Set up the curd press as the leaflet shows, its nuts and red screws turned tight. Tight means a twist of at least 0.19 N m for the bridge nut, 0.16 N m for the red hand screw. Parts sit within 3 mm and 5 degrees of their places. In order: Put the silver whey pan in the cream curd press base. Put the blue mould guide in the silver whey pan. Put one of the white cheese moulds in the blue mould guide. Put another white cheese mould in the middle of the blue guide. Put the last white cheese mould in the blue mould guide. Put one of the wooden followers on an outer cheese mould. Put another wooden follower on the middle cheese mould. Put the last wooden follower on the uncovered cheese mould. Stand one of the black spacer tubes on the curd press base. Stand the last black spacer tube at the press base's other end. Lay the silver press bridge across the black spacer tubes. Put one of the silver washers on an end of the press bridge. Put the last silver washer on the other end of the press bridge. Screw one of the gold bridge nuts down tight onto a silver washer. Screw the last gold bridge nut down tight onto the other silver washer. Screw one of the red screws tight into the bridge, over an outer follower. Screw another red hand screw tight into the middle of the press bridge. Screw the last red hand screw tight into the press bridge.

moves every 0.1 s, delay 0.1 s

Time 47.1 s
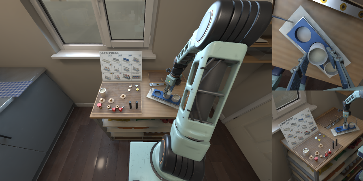C549 R566645372500600501582500558057e548516308

R500505500
R500505499
R500504499
R500504500
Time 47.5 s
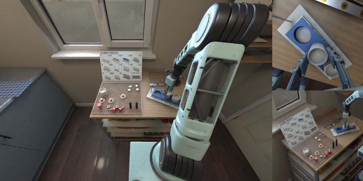C549 R566648371500600501582500558057e549517309

R500505500
R500505500
R500505500
R500503500
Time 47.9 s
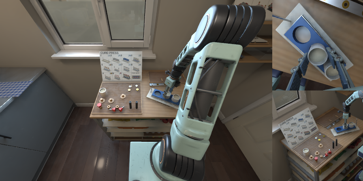C549 R566650371500600501582500558057e549518311

R500500500
hold
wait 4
R500500500500500500515
hold
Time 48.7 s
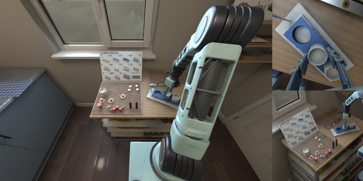C549 R566650371500600501582500558057e549518311

hold
hold
hold
hold
R500487500
